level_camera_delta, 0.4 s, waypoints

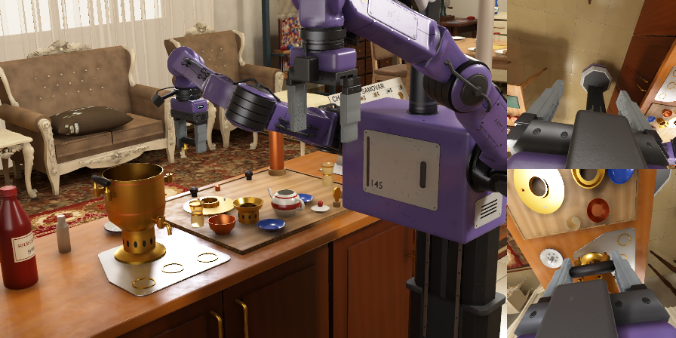R -178 494 1834, 1 100 0, 69 0 -72, 67. L 97 275 1094, 0 100 0, -68 0 74, 94. Base. Camera 1684, -1 29 96, 100 3 0

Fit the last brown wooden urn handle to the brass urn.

R429490459500499501495 L500500500 B499500499
